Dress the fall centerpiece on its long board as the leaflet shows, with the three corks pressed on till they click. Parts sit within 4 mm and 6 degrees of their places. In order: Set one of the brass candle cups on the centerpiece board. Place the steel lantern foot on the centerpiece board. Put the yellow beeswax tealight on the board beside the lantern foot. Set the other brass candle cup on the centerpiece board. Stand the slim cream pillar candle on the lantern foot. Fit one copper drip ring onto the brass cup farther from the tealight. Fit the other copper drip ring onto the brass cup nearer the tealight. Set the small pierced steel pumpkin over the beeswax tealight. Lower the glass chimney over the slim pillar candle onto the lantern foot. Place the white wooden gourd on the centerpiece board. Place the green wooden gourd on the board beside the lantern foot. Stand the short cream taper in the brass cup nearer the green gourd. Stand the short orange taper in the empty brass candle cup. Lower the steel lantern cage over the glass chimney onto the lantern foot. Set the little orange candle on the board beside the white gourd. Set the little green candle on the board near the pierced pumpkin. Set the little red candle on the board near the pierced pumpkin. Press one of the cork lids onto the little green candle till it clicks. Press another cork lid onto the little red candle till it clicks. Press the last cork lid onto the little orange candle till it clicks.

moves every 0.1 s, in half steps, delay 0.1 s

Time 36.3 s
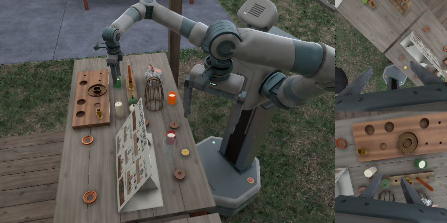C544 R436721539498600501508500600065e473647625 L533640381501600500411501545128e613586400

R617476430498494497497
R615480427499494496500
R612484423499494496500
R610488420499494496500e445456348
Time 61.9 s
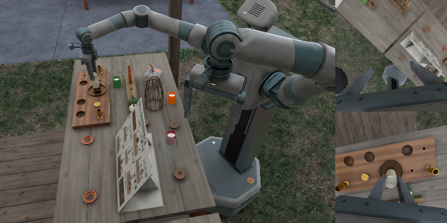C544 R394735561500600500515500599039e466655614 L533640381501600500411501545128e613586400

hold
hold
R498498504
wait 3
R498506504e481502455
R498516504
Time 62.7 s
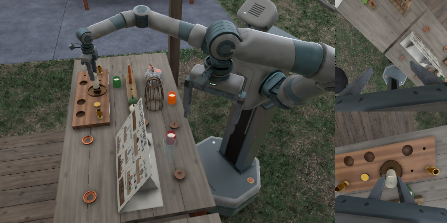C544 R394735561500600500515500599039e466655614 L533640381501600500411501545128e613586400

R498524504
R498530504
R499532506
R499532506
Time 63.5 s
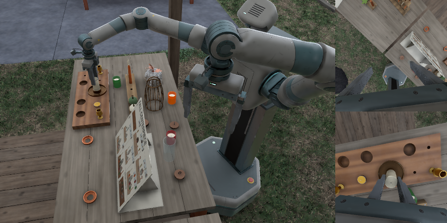C544 R394743561500600500515500599039e465658614 L533640381501600500411501545128e613586400

hold
R498500504499500498518
hold
hold
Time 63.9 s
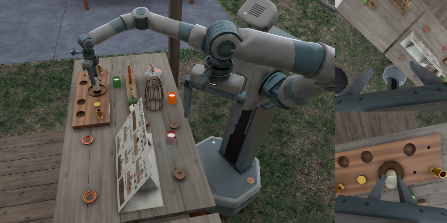C544 R394744561500600500515500599053e465658613 L533640381501600500411501545128e613586400

hold
R499492506
R499470506
R498442504
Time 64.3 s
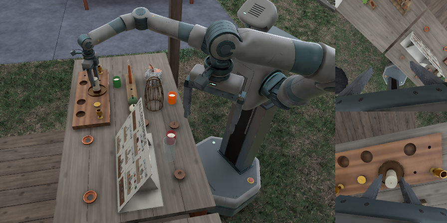C544 R394744561500600500515500599057e465658613 L533640381501600500411501545128e613586400

R497408500
R499388488501500502500
R500398451501500504500
R502422413502500506500e466466407
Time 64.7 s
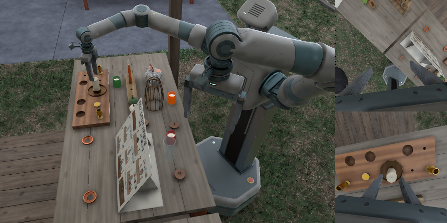C544 R394731560500600500515500599057e466654614 L533640381501600500411501545128e613586400

R504452384502500506500e461470386
R505470372503500508505
R507486368501500509500
R506494366501500509505
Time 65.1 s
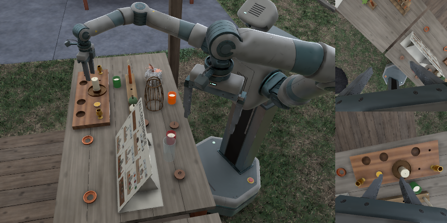C544 R395721542496600501515500599062e463647605 L533640381501600500411501545128e613586400

R506502366500500507500
R507508368500500507505
R507518368500500510500
R507524368500500510504e479520331
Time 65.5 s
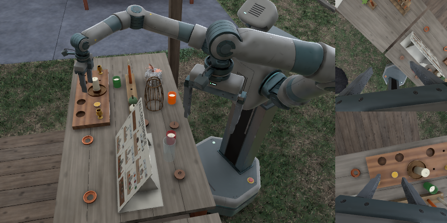C544 R397721519491600502515499599072e459645589 L533640381501600500411501545128e613586400

R507534371500500510500
R507540375500500507500
R506552381500500507500
R506562386500500507500
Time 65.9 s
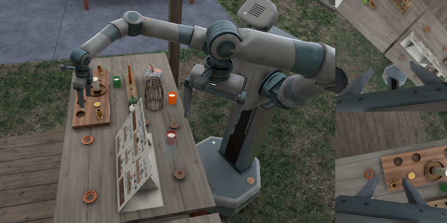C544 R398727495486599502515500599076e457646571 L533640381501600500411501545128e613586400

R505574396501500509500
R507584405500500507500
R505594423500500507500
R504596443
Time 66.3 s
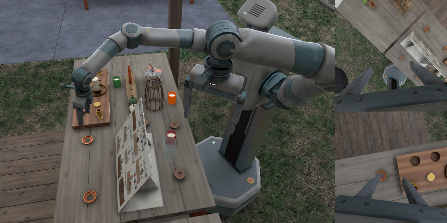C544 R399740476482598504515499599076e457653552 L533640381501600500411501545128e613586400

R503588466
R501572484500500503500
R500550497
R501530504
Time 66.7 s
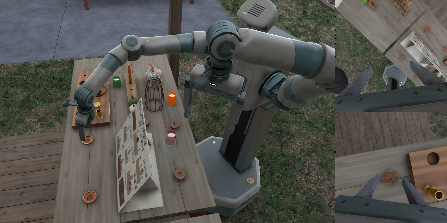C544 R399755467481598504515499599076e458662542 L533640381501600500411501545128e613586400

hold
hold
R500498507
hold
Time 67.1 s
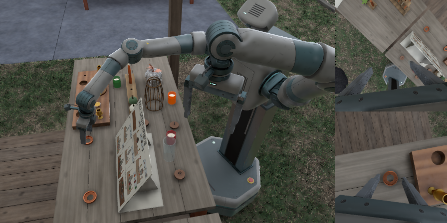C544 R399760466480598504515499599076e458665541 L533640381501600500411501545128e613586400

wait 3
R505496504
hold
R505498504
hold
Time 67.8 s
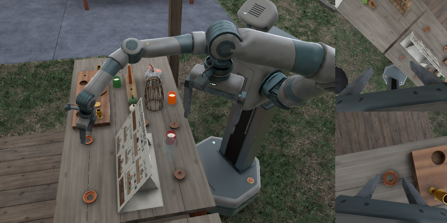C544 R400760466480598503515500599076e458665541 L533640381501600500411501545128e613586400

hold
R503514505
R505528504
R507534503500498500500
